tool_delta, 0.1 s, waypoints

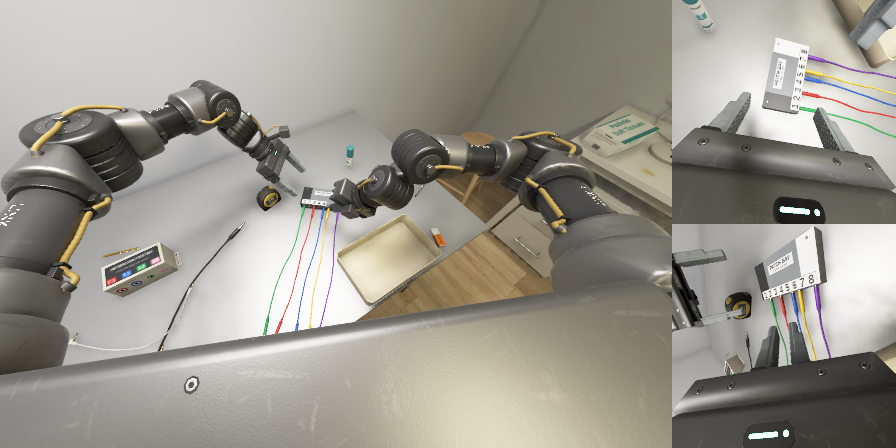R -8 505 367, -55 76 34, 78 61 -11, 15. L -118 515 473, 60 80 -9, -14 0 -99, 88. Base. Head -8 58. Camera 607, 0 85 52, 100 0 0

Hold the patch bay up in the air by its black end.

R500500508500501501500 L484499528500500502500 B500500500 E504501
